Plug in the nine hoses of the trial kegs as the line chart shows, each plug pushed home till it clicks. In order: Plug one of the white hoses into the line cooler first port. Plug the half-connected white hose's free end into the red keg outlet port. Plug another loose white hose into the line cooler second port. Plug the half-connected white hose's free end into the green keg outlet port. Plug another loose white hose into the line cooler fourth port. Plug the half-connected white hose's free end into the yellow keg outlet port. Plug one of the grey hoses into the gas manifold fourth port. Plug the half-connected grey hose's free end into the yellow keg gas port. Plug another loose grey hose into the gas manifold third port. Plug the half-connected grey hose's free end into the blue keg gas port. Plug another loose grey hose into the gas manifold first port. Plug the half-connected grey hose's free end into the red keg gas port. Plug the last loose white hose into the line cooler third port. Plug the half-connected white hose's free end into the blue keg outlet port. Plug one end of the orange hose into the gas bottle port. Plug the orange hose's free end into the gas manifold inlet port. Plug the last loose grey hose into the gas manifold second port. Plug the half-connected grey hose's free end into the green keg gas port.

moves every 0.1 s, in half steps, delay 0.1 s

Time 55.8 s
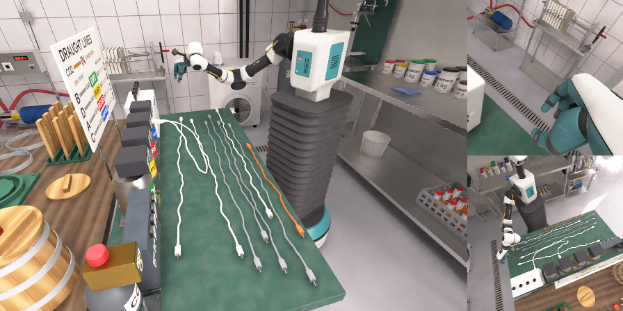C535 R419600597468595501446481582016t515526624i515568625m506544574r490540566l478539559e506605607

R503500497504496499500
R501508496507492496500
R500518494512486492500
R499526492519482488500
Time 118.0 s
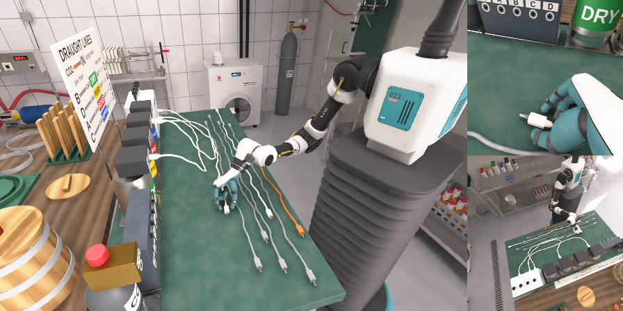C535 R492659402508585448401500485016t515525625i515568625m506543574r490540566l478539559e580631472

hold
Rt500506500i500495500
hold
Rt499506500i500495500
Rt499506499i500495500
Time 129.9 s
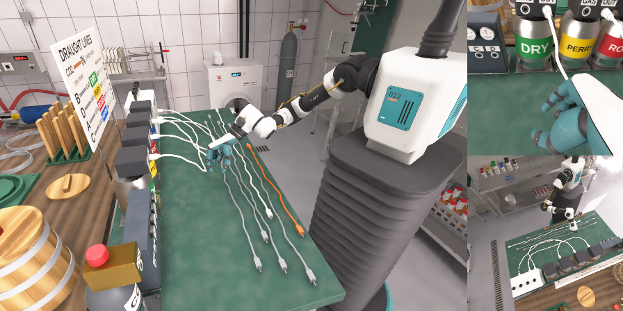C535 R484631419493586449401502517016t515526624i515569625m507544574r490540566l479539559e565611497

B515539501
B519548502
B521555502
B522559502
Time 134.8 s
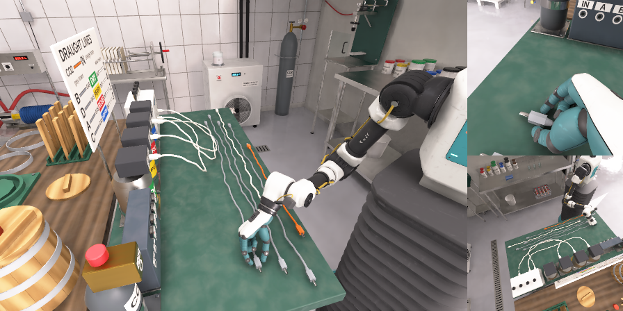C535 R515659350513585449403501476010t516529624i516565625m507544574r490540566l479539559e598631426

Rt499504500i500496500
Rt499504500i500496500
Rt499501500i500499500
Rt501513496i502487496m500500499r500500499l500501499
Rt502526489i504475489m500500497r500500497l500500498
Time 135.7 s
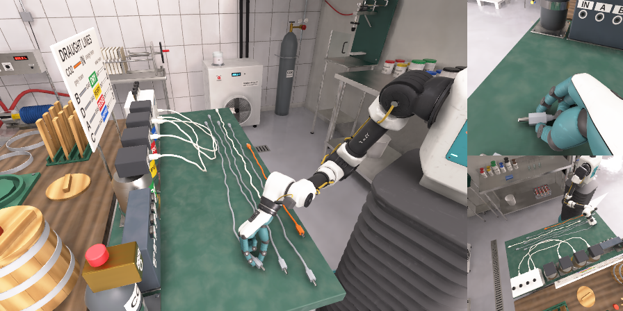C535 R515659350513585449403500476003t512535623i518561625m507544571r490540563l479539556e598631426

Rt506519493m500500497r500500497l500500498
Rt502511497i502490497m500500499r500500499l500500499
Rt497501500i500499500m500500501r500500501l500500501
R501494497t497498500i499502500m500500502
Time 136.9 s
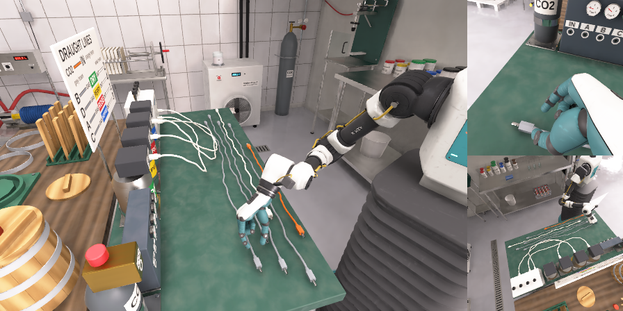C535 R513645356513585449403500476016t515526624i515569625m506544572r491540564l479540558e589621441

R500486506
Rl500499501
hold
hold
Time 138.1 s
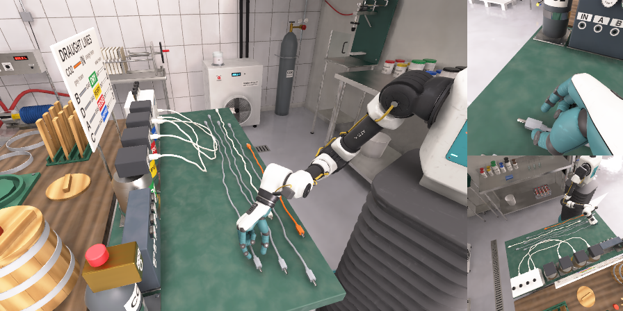C535 R514654351516585449404500471016t515525624i515569625m506544574r491540566l478539560e594628431

R501520497
R501510497
hold
hold
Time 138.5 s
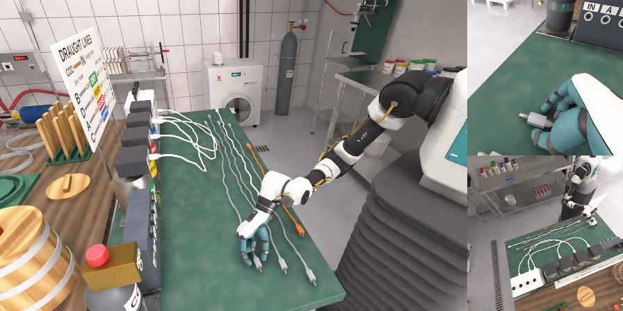C535 R514659350516585449405500470016t515525624i515569625m506544574r491540566l478539560e596630428

hold
Rt501505500i500495500
hold
Ri500495500
Rt500504500i500495500
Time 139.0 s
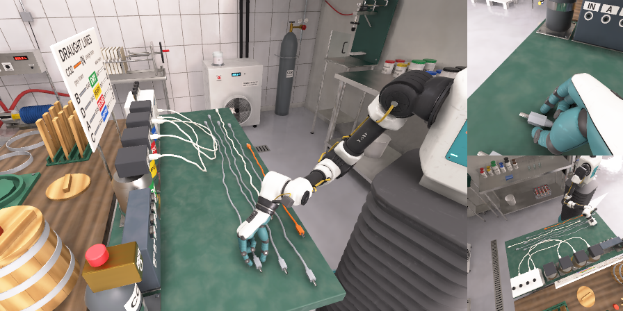C535 R514659350516585449405500470011t515529624i515565625m506544574r491540566l478539560e596630428

Ri500495500
Rt499504500i500495500
Rt500506498i501493498
Rt502519493i504481492m500500497r499500498l501501498
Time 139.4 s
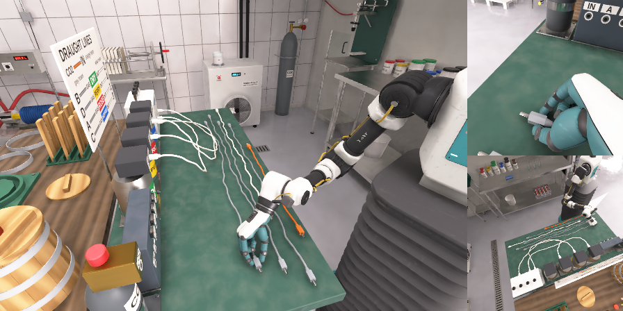C535 R514659350516585449405500470007t515531625i515562626m506544574r491540566l478539560e596630428

Rt504531486i506470485r500500497
Rt504533484i506469483m500500497r500500497l501501497
Rt504533485i505468484m500500497r500500497
Rm500500497r500500497l500500498
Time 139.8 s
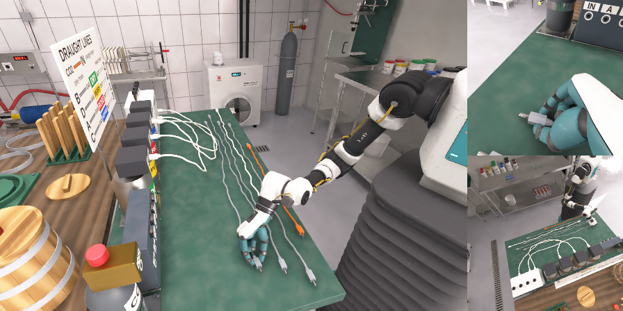C535 R514659350516585449405500470004t515533624i516560625m506544571r490540563l479540557e596630428

Rm500500497r500500497l500500498
Ri506468483m500500497r500500497l500500498
hold
R502494499m500500497r500501497l500501498
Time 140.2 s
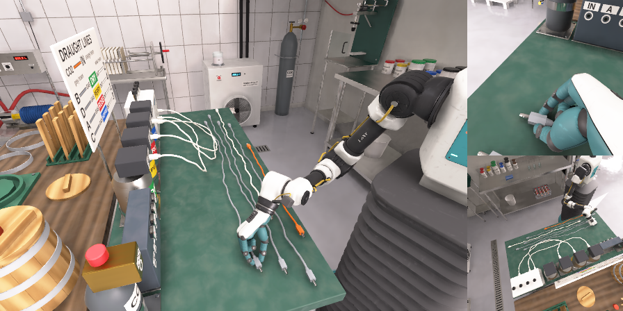C535 R514659350516585449405500470004t515533624i516560625m506544568r490540560l479540555e596630428

R502484499
R500470500t506533484m500500497l500501498
R496454501500504500500r499501499l500501498
R491446505500510500500
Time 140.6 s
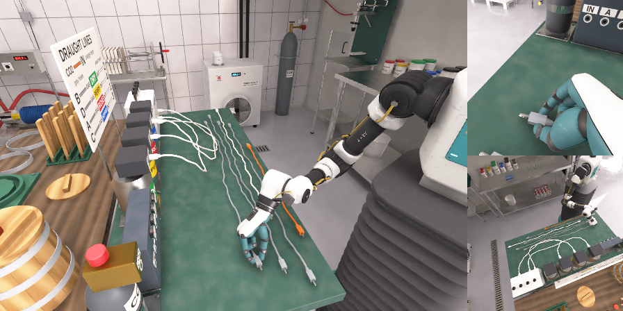C535 R514657350516585449405500470004t515533624i516560625m506544565r490541557l478541552e595629429

R486446509500516500500
R480454515500524500500t505532485m500501499r500501499
R471464522501530502500
R466470526501536502500
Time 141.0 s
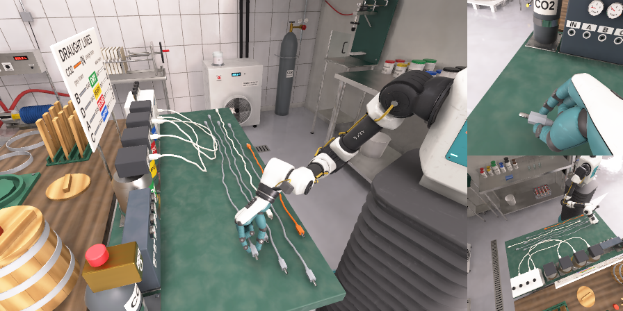C535 R511647352510585448402500481004t515533624i516560625m506544563r490542556l478542551e591627431

R464470526500538500500
R466472524500540500500
R464472524502540499500
R464472524502540499500
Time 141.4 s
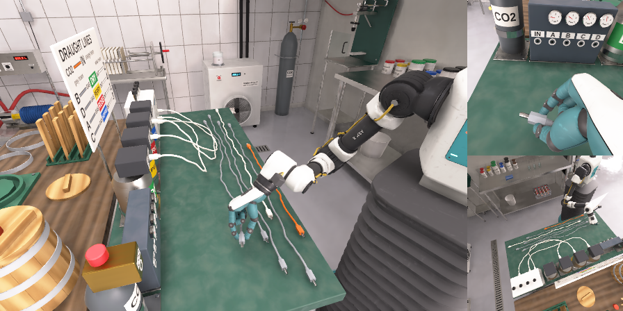C535 R503641358496585447400500508004t515533624i516560625m506545563r490542556l478542551e589628429

R464472524500538500500
R464476524500538500500
R462476527501540502500
R462478527503540501500
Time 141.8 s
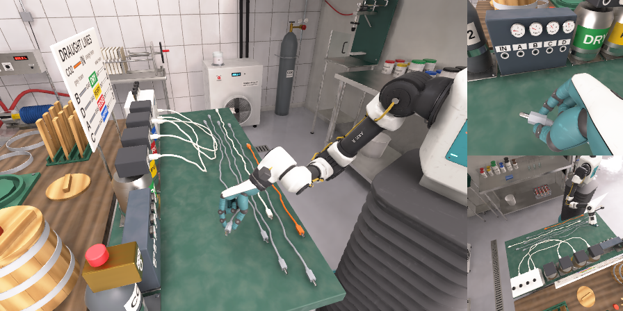C535 R495636363482585450406501535004t515533624i516560625m506545563r490542556l478542551e586629423

R462482525502540499500
R460484526500540500500
R460488526500538500500
R461490527503538501500
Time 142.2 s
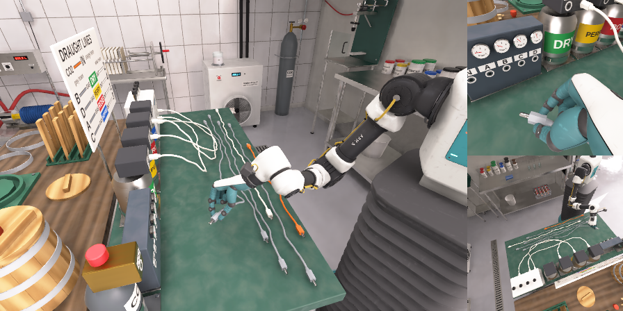C535 R486632369468585457420500560004t515533624i516560625m506545563r490542556l478542551e581630414

R461492527503540501500
R461492527500540500500
R459492528500540500500
R458494526501538502500
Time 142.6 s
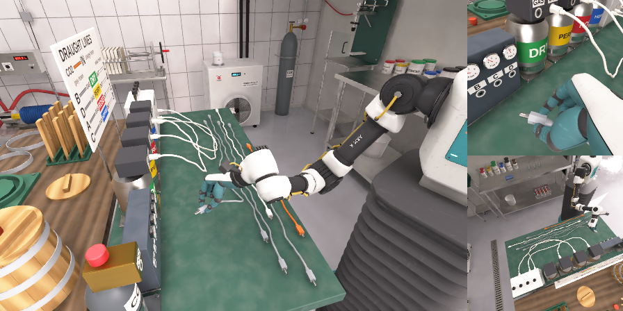C535 R476631376458585468440500580004t515533624i516560625m506545563r490542556l478542551e574629405

R457498524501536502500
R461502521502534499500
R461510517502528499500
R461518510501522502500
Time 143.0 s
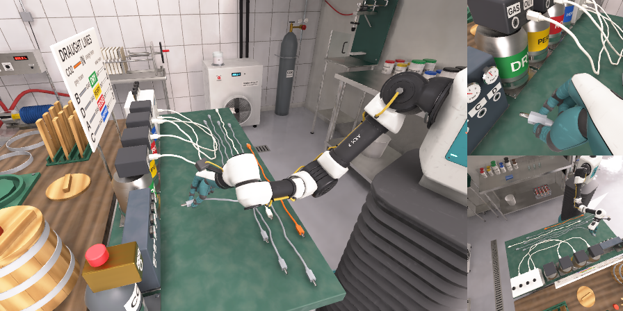C535 R467632382451585481463500593004t515533624i516560625m506545563r490542556l478542551e566625398

R464528505501514502500
R471528501500508500500t506532485r500501500
R480522498500504500500
R491510497
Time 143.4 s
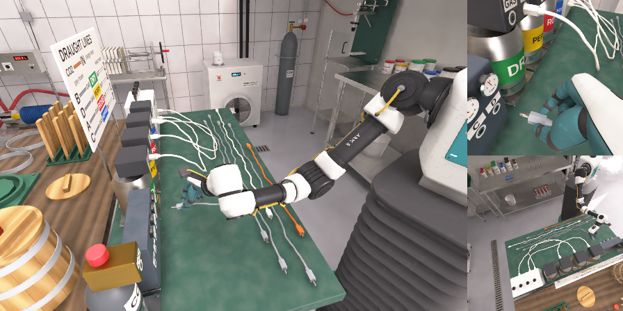C535 R459637383449585487474500597004t516533624i516560625m506545563r490542556l478542551e562621393

hold
hold
hold
hold
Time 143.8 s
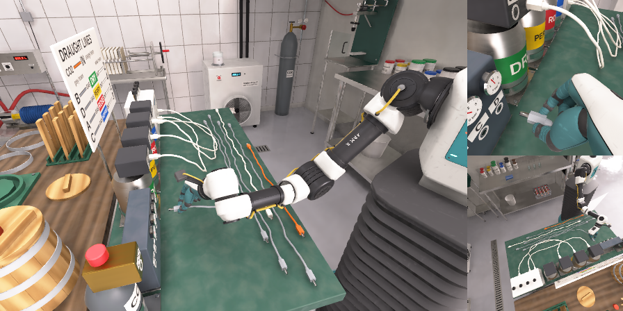C535 R457639383449585487475500597004t517533624i516560625m506545563r490543556l478542551e561621392

hold
hold
R503494501
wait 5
R493500498499502498500
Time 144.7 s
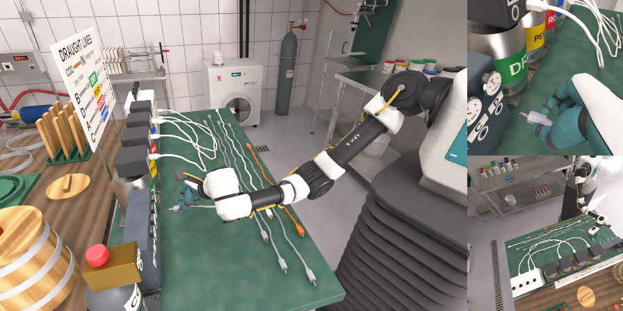C535 R457639383449585487475500597004t517533624i516560625m506545563r490543556l478542551e561621392

R484504495501504496500
R472508490501504496500
R465508488501504496500
R467502490501502497500
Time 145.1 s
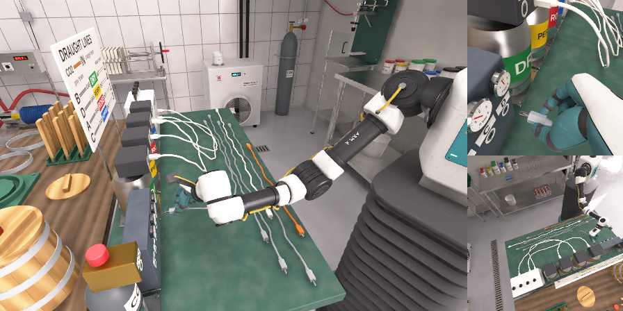C535 R452641382451586488477500597004t517533624i516560625m506545563r490543556l478542551e558618388

R475496493
R482496495500500500500
R484496497500502500500
R484496497500504500500
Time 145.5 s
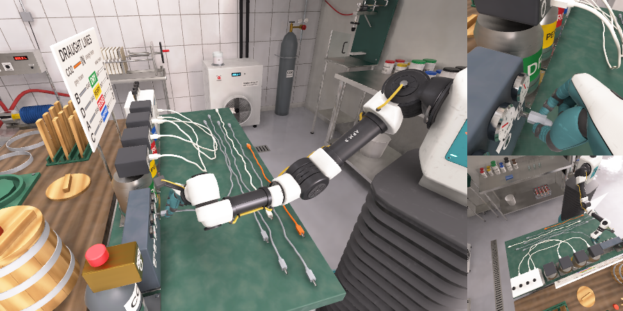C535 R447642380452587489478500598004t517533624i516560625m506545563r490543556l478542551e553612384

R486494494500508500500
R483494493501510502500
R483494493501510502500
R483494493499508503500
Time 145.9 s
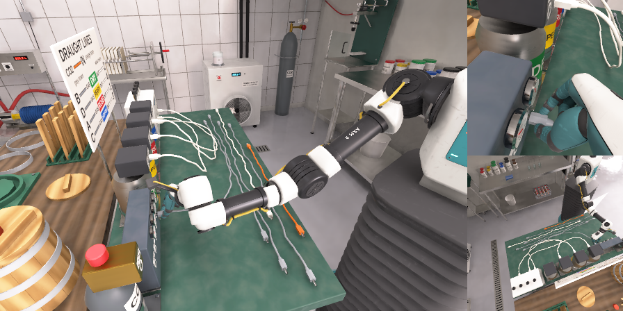C535 R444642380452587492484499599004t513534624i516560625m506545563r490543556l478542551e549608380

R482494491499508503500
R485496492
Rt511532485
hold
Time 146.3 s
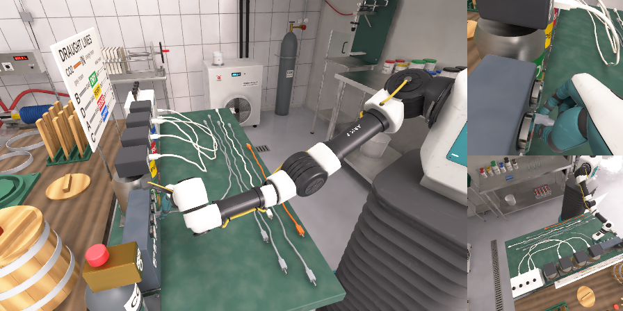C535 R442641379451587495488500599004t511534623i516560625m506545563r490543556l478542551e546603377

R490496495
hold
Rt507532485
R492496494499498503500
R500496500499488503500
R508498504500480500500t506524490i505474488
R508498504500484500500t501509497i501491497
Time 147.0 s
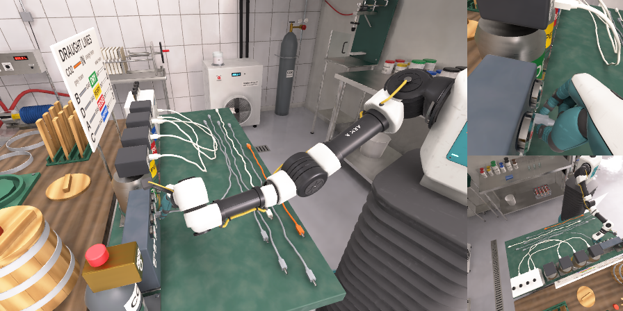C535 R442641379451587493486500599004t511534623i516560625m506545563r490543556l478542551e547605378

Rt498500500i500501500
Rt498498499i500504500
Rt498496499i500505500
Rt500494500i499507500m500499505r500498503l500498504
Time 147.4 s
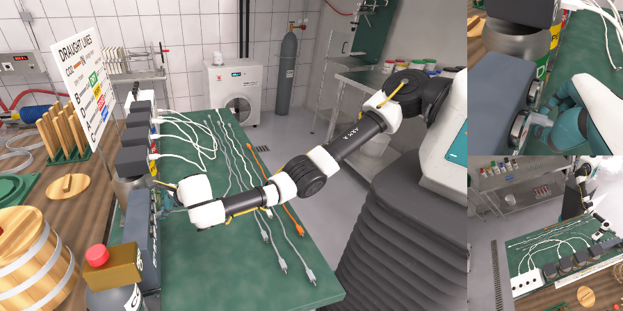C535 R443641380452587489479500598008t512531624i516562625m506545563r490543556l478542551e549608381

Rt502494501i499505500m500499504r500497504l500499503
Rt503497501i500502500m500499507r500498506l501498506
R504494501l501500503
R506488500m500501504l500500503
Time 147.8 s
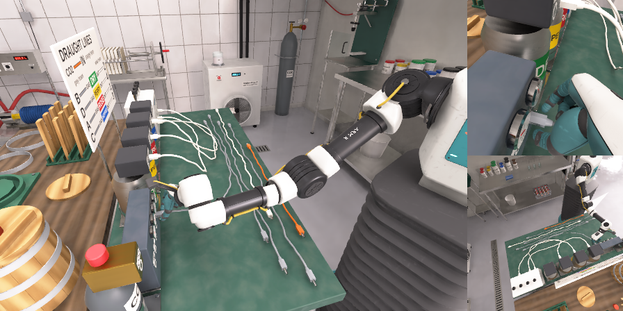C535 R443642380452587489479500598016t513525624i515569625m506544567r490540560l478540555e550608381

R511480501t501500500m500500502r500500502l500500502
R522468503m500500502r500500502
R534458508m500500502r500500502
R548452512502498499500m500500502r500500502l500500501
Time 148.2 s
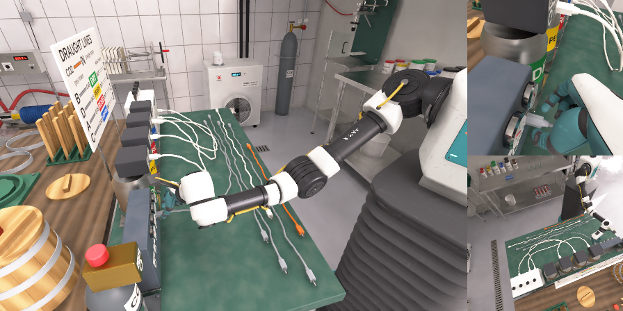C535 R445638380452587489479500598016t515525624i515568625m507544571r490540564l478540558e551610382

R557452515504496499500m500500502
R555464514509490495500
R547478514514484491500l501499501
R538490513520478489500
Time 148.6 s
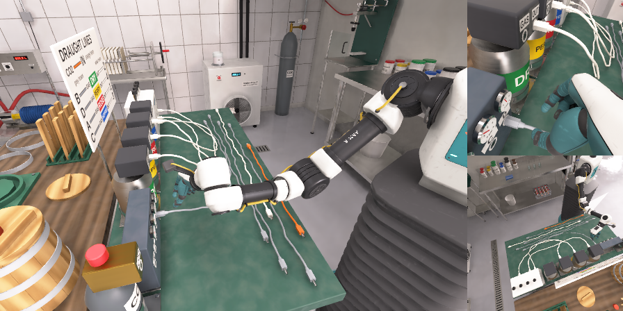C535 R455630383453588490475497597016t515525624i515568625m507544574r490540566l478540559e556616389

R533496512524474488500
R532498513523472486500
R533498512523474486500
R533498512523474486500
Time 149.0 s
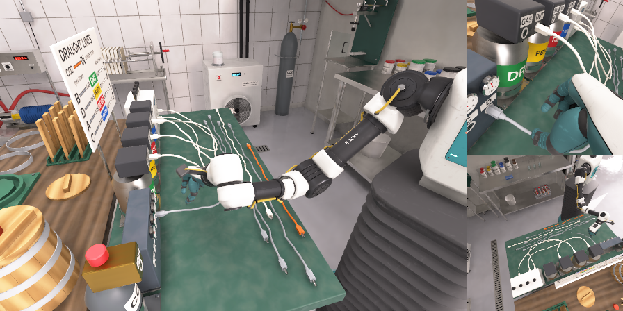C535 R463630386462592497458486590016t515525624i515568625m507544574r490540566l479539560e560620394

R533498512524474488500
R530498515524472488500
R530500515524474488500
R526500517523474486500
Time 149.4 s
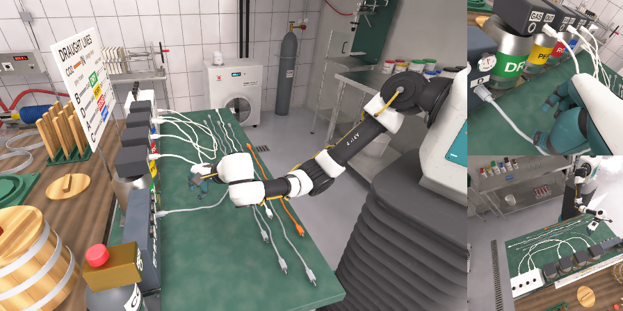C535 R469630389470595506440476576016t515525624i515568625m507544574r490540566l479539560e565624399

R527500519525474486500
R526502521523472486500
R524504522524472488500
R522502522524474488500
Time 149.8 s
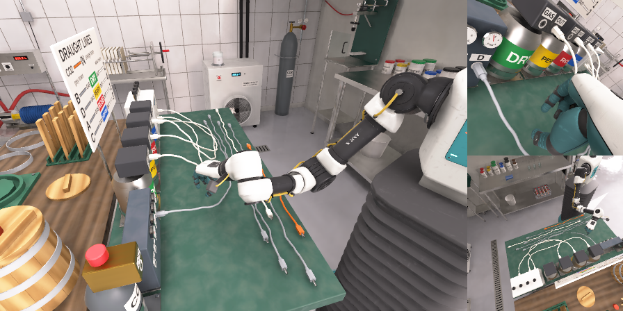C535 R475631394477596518424471559016t515525624i515568625m507544574r490540566l479539560e569625406

R521504525523474486500
R521504525523474486500
R521506527524474488500
R521504525524474488500
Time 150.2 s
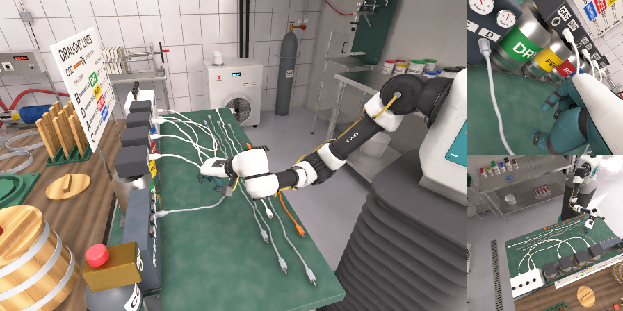C535 R479632400482594530412471538016t515525624i515568625m507544574r490540566l479539560e572626415

R521504525523474486500
R518504524521474487500
R518504524520476489500
R514502518517482493500
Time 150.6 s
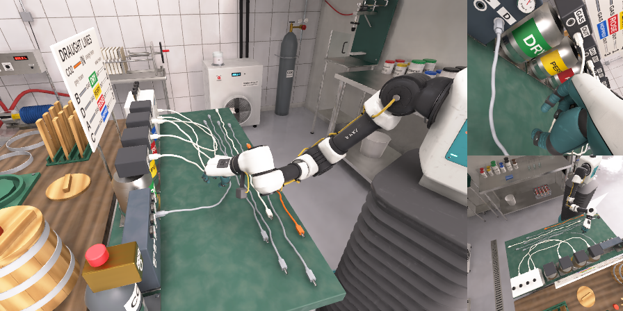C535 R482634406483589542404475515016t515525624i515568625m507544574r490540566l479539560e576624425

R509500510509490495500
R505498503503494497500
hold
hold
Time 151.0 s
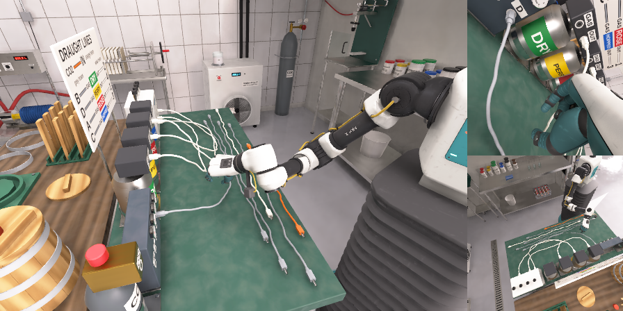C535 R484635409483587547403478504016t515525624i515568625m507544574r490540566l479539560e577622431

hold
hold
B499497500
B497494500
B496491500
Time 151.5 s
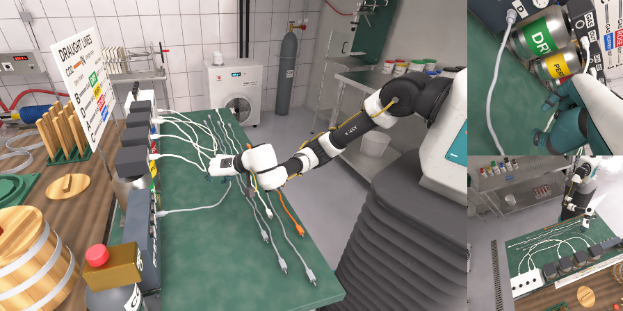C535 R484634409483587547403478504016t515525624i515568625m507544574r490540566l479539560e577622432

B494488500
B493485500
B492483500
B491480500
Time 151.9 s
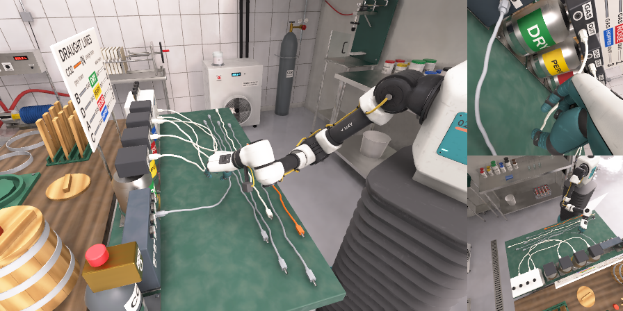C535 R483635415483587547402478504016t515525624i515568625m507544574r490540566l479539560e576622437

B489477501
B487474501
B486472500
B486469500
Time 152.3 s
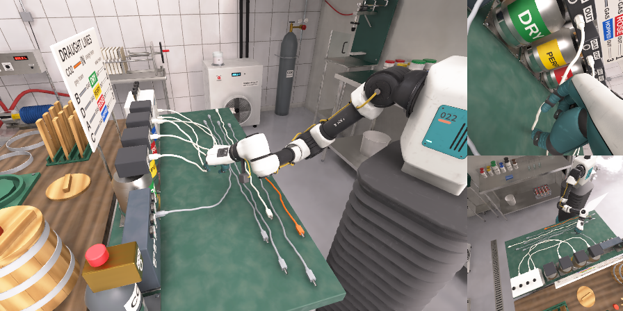C535 R481635426483587547402478504016t515525624i515568625m507544574r490540566l479539560e574622447

B485467500
B484465500
B482463500
B482462501
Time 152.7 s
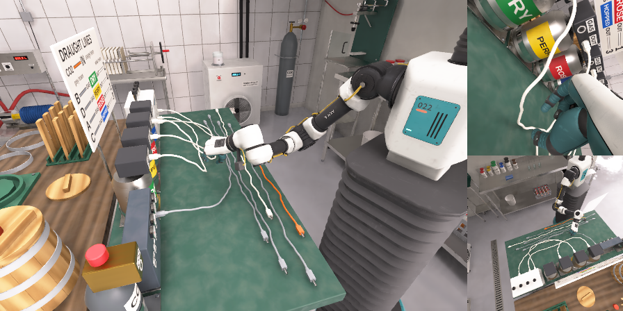C535 R478635441483587547402478504016t515525624i515568625m507544574r490540566l479539560e571622462

B481460501
B481459500
B480458500
B480457500
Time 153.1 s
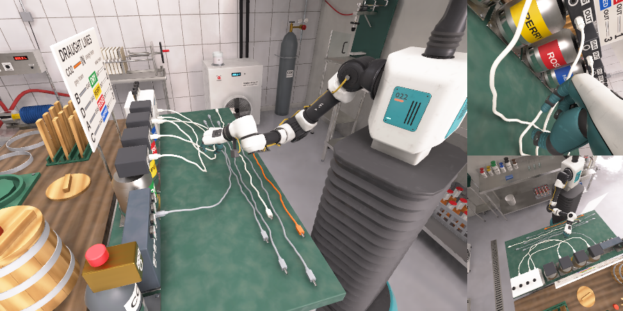C535 R474635459483587547402478504016t515525624i515568625m507544574r490540566l479539560e567622480

B479456501
B479455500
B479455500
B479455500
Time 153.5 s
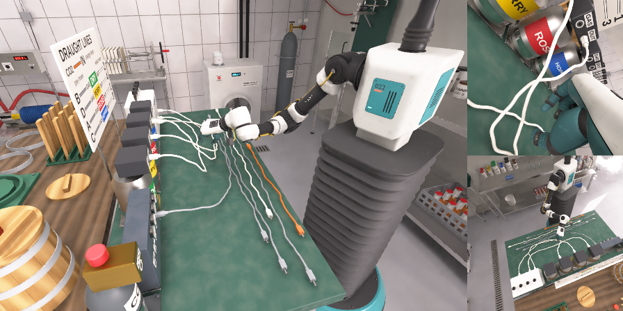C535 R470635479482587547402478504016t515525624i515568625m507544574r490540566l479539560e563622500

B479455501
B479456501
B479456500
B480458500
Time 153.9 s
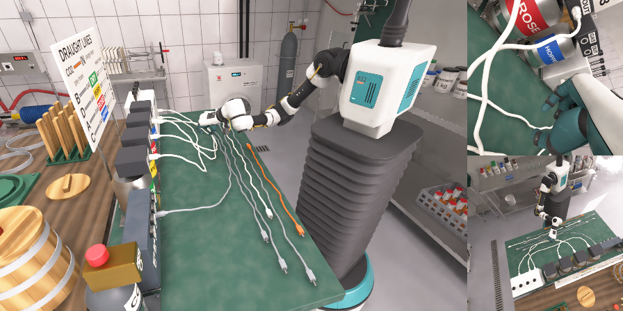C535 R466635499482587547402478504016t515525624i515568625m507544574r490540566l479539560e559622520

B481458500
B481459501
B481461501
B482462500
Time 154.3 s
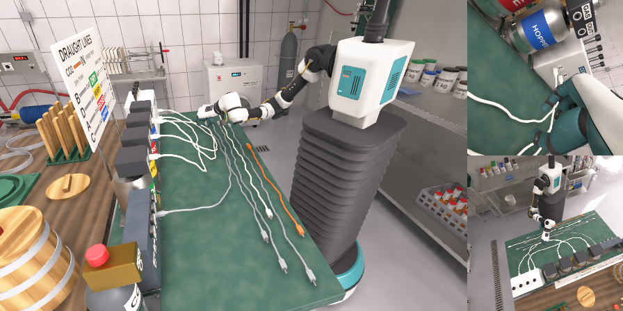C535 R462635518482587547402478504016t515525624i515568625m507544574r490540566l479539560e555622539

B483464500
B484466500
B485468500
B486470500
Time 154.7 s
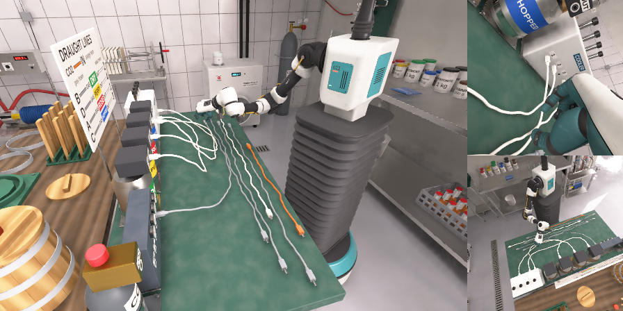C535 R459635535482587547402478504016t515525624i515568625m507544574r490540566l479539560e552622556

B487473501
B488475501
B490478500
B491481500
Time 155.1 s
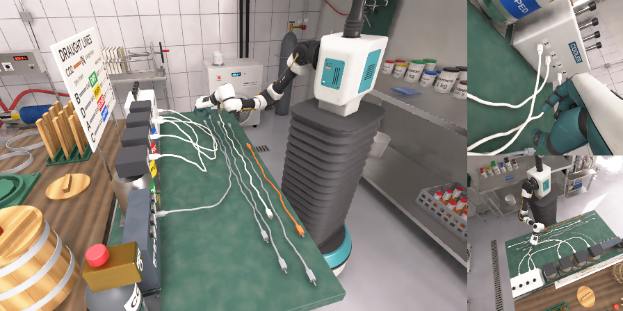C535 R456635546482587547402478503016t515525624i515568625m507544574r490540566l479539560e549622569

B492484500
B494486500
B495489500
B496492500
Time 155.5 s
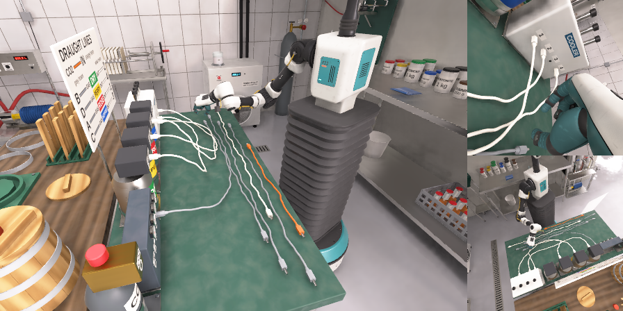C535 R455634554482587547402478503016t515525624i515568625m507544574r490540566l479539560e547622576

B498495500
hold
hold
hold
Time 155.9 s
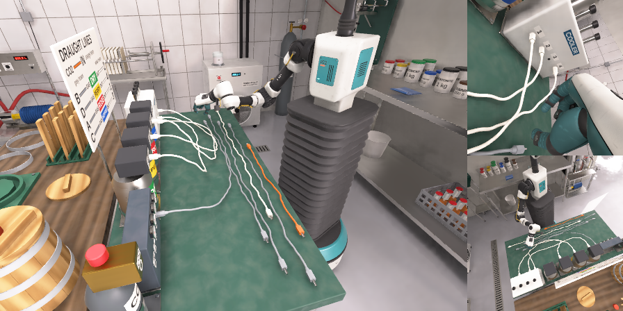C535 R454635556482587547402478503016t515525624i515568625m507544574r490540566l479539560e547622579

hold
hold
hold
R502500506504496499500
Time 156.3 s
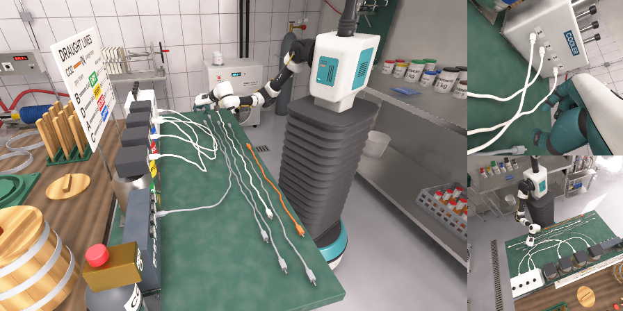C535 R454635555482587547402478503016t515525624i515568625m507544574r490540566l479539560e547622579

R504504513507492496500
R507510527515484493500
R509514541520478489500
R509518548523474486500
